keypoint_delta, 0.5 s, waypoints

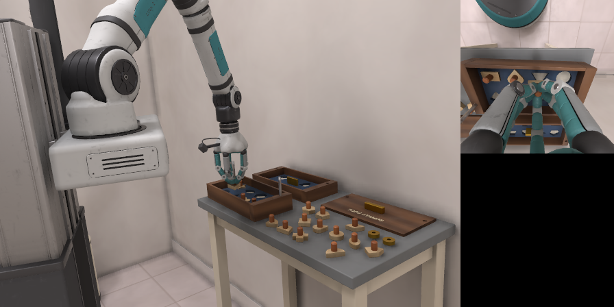R -21 378 1221, 0 100 0, 35 0 94, 9, tips 0 -10 147, 12 -3 146, 8 11 147, -8 11 147, -11 -3 147. Base. Camera 463, -2 24 97, 100 8 0

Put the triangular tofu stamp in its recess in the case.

R496520503503499511496499493t500510495i488503493m492489493r509489492l511504493 B500500500
